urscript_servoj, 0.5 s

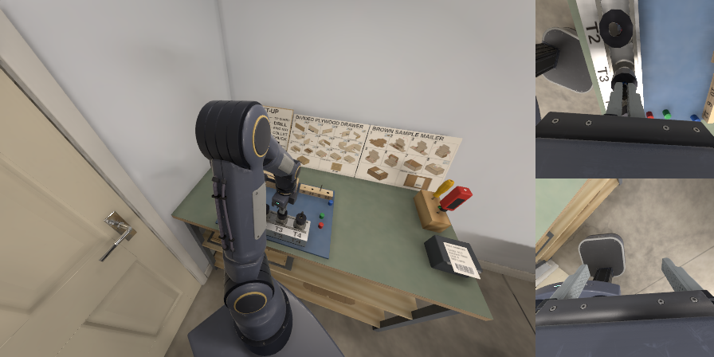R joints 9 4 14 94 -21 85 8, 391 -279 1196, 0 0 -100, 0 -100 0, 110. L joints -23 12 -54 121 -11 43 90, 320 368 999, 0 0 -100, 92 38 0, 7. Torso joints 581. Base. Head 54 45. Camera 21 65 1597, 42 57 -71, 80 -59 0
servoj([0.1487, 0.0653, 0.2416, 1.6358, -0.3645, 1.4832, 0.1330]) # right
rq_move(0) # right
servoj([-0.4022, 0.2039, -0.9488, 2.1102, -0.1978, 0.7441, 1.5783]) # left
rq_move(239) # left
set_torso([0.581])
set_base([0.000, 0.000, 0.0000])
set_head([0.9343, 0.7840])

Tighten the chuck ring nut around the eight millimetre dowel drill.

servoj([-0.3987, 0.2072, -0.9471, 2.1134, -0.1949, 0.7390, 1.5756]) # left
rq_move(134) # left
set_base([0.000, 0.000, -0.0002])
set_head([0.9323, 0.7833])
